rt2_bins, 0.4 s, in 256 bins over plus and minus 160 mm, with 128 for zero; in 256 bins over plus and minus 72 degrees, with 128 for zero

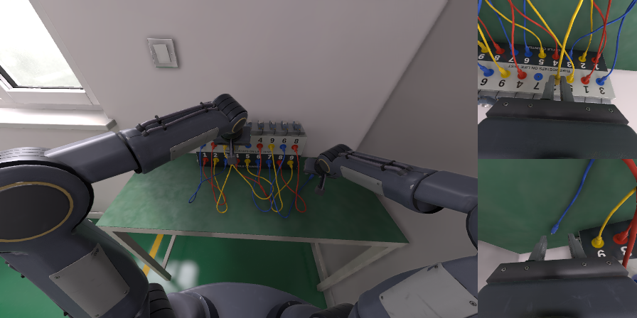R 530 -275 856, 55 -13 -82, 24 97 1, 42. L 521 53 986, 56 1 -83, -2 100 0, 11. Base. Camera 56 4 1334, 75 5 -66, 6 -100 0

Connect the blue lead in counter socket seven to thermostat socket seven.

0 129 128 126 128 128 128 157 139 124 122 129 127 127 255 128 128 128
